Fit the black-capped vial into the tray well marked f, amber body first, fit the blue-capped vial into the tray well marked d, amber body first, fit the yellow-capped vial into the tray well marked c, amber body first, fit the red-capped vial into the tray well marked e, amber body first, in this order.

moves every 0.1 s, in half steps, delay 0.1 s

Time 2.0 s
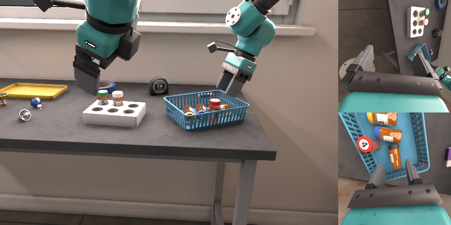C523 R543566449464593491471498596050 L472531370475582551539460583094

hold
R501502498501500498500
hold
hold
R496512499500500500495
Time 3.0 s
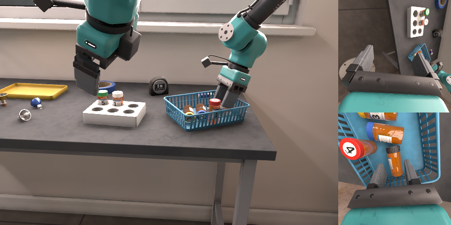C523 R542576449467594490472501596045 L472531370475582551539460583094

R500522500
R500514500502500501476
hold
R500502500
hold
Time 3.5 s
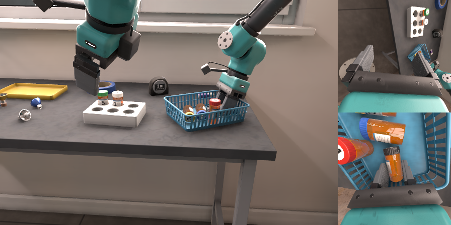C523 R541580449467594490472500596031 L472531370476582551539460583094

hold
hold
R500498500 L501500503500500500460
R500488500 L505500513
R498472499 L511502529
R494450498499496504500 L522502556501498498500
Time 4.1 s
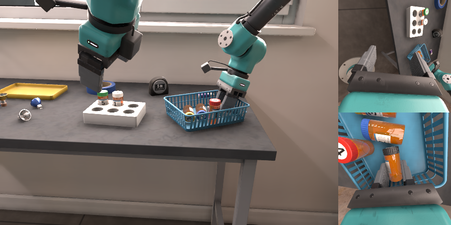C523 R541579449467594490472500596031 L473531372476582551539460583078

R485428497499492512500 L533504583503496495500
R458420491501484527500 L543504601509486487500
R427418482501476542500 L546504613514476476500
R408430476499472548500 L545504615517468471500
R399438475499470548500 L545504615520466467500
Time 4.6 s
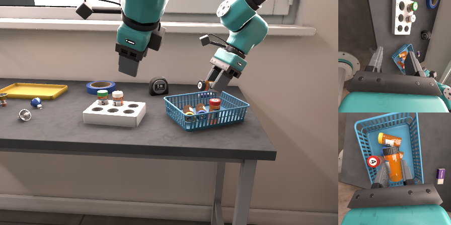C523 R527557445445582483457489590031 L484532400480581555517448584054

R405448477498474542500 L544504610520468467500
R418456478498480535500 L535502594519472472500
R433464481501484527500 L531502579515478478500
R451472486500490517500 L522500556509484487500
R468482493499494512500 L515500539506490492500
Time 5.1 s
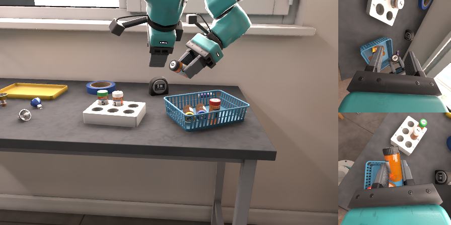C523 R507546439428563472447476581031 L494533424484577561484437576054

R483488496500496507500 L509500523503496495500
R492494497 L505500511
hold
hold
hold
L503512509501500498500
